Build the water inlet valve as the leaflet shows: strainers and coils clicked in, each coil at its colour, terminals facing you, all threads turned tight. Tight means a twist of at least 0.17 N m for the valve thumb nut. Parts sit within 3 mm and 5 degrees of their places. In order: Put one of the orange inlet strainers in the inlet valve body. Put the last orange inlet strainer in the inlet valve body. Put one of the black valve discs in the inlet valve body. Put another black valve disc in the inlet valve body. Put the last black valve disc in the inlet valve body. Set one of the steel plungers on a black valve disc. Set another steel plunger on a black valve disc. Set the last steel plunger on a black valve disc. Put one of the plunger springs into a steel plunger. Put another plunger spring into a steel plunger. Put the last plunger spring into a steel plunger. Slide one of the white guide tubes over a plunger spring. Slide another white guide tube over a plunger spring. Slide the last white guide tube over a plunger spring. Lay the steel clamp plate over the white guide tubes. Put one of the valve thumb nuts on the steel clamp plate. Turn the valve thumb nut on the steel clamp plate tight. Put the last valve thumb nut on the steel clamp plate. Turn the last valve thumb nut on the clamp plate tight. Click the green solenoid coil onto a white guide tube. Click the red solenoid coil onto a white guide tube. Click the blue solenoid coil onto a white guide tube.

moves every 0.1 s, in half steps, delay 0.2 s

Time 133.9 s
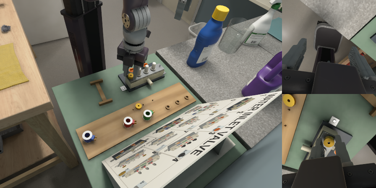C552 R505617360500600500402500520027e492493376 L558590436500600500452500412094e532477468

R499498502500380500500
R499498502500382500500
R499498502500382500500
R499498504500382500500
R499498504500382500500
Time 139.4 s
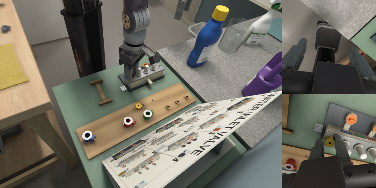C552 R505618360500600500549500587027e493494375 L558590436500600500452500412094e531477468

R499496504500386500500
R499496504500384500500
R497496501501384498500
R499494502501382498500
R499496502500382500500
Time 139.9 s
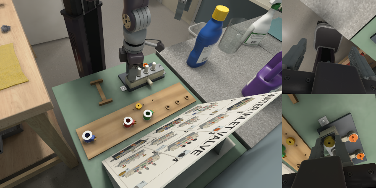C552 R505618360500600500462500592027e493493376 L558590436500600500452500412094e531477468

R499498502500382500500
R499498502500382500500
R499496502500382500500
R499498502500382500500
R499498504500382500500
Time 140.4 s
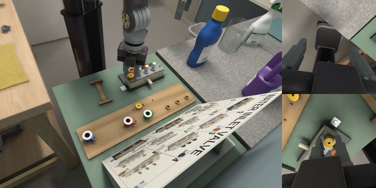C552 R505617360500600500400500507027e492493376 L558590436500600500452500412094e531477468

R499498504500382500500
R499498502500382500500
R499498502500384500500
R499498504500384500500
R499498502500382500500
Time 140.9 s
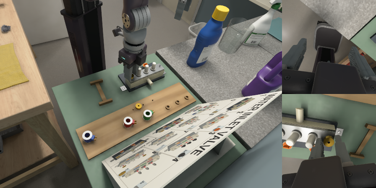C552 R505617360500600500450500414027e492493376 L558590436500600500452500412094e531477468

R499498502500382500500
R499500502500382500500
R499500504500382500500
R499500504500382500500
R499500502500382500500
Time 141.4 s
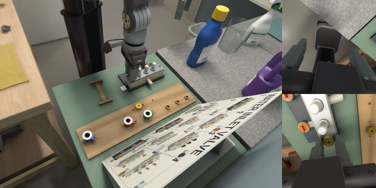C552 R506618360500600500555500416027e492493376 L558590436500600500452500412094e531477468

R497500501501382498500
R499498502501390498500
R499498502498430499500
R499498502498472499473
hold
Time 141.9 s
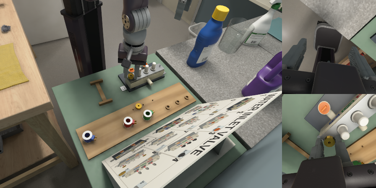C552 R505618360500600500600500505027e492494376 L558590436500600500452500412094e531477468

R499498504
hold
R499498504500508500500
R499498504500548500500
R499498504500592500500
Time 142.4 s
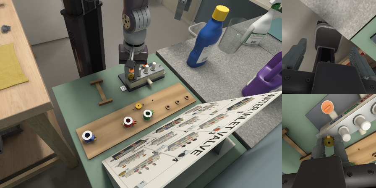C552 R506618360500600500599500510023e492494376 L558590436500600500452500412094e531477468

R499498504500612500500
R499498504500614500500
R499498504500616500500
R499498502500616500500
R501498503500614500500
